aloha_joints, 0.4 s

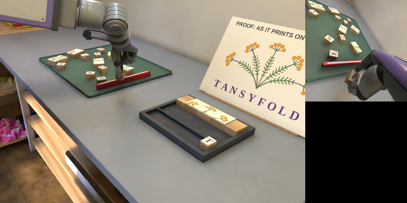R joints 22 77 22 38 -67 -79, 573 -88 81, 0 2 -100, 70 71 1, 9, tips 15 27 122, 15 69 123, 7 33 71, -8 29 65, -17 31 57. Torso joints 710. Base. Camera 99 -868 443, 55 70 -46, 79 -61 2
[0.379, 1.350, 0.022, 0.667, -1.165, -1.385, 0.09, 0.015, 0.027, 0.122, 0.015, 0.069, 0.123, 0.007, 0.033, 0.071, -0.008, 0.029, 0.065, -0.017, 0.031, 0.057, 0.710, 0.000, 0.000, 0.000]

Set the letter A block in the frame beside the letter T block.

[0.570, 1.363, 0.049, 0.638, -1.144, -1.325, 0.00, 0.016, 0.039, 0.118, 0.017, 0.057, 0.121, 0.007, 0.033, 0.070, -0.008, 0.028, 0.064, -0.016, 0.031, 0.057, 0.710, 0.000, 0.000, 0.000]
